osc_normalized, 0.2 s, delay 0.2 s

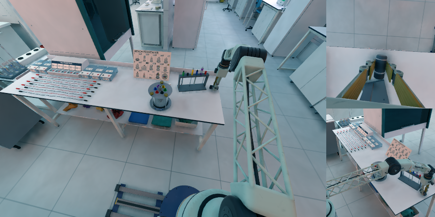R 1102 -140 39, 0 -1 -100, -100 7 0, 40. Base. Camera 56 223 865, 62 11 -78, 18 -98 0

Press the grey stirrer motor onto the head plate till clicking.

[-0.117, 0.119, 0.221, -0.104, 0.000, 0.043, 0.73, 0.000, 0.000, 0.000]
